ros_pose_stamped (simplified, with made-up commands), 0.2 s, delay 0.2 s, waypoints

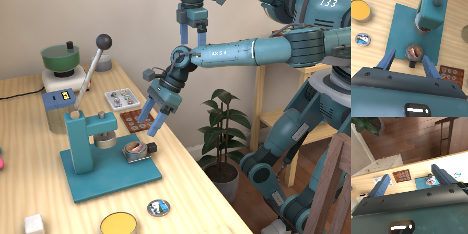R 469 -103 1035, 0 0 -100, 0 100 0, 110. L 675 38 888, 57 0 -82, 0 -100 0, 72. Camera 950 925 1444, -33 -80 -50, -92 39 -3
right_pose: {position: {x: 0.4692, y: -0.1034, z: 1.0353}, orientation: {x: 0.000, y: -1.000, z: -0.001, w: 0.000}}
right_gripper: {position: 0.1100}
left_pose: {position: {x: 0.6748, y: 0.0380, z: 0.8880}, orientation: {x: -0.955, y: -0.002, z: -0.297, w: 0.001}}
left_gripper: {position: 0.0716}

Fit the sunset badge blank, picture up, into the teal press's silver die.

right_pose: {position: {x: 0.4690, y: -0.1033, z: 1.0357}, orientation: {x: 0.000, y: -1.000, z: -0.001, w: 0.000}}
left_pose: {position: {x: 0.6418, y: 0.0676, z: 0.9097}, orientation: {x: -0.955, y: -0.001, z: -0.297, w: -0.001}}
left_gripper: {position: 0.1096}
